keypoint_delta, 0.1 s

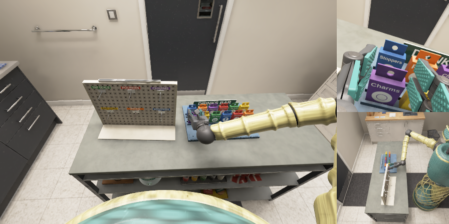R 158 661 614, -6 38 92, 100 0 6, 56. Base. Camera 790, 0 73 69, 100 0 0

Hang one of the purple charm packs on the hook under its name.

R500498514499501500499501500 B500500500
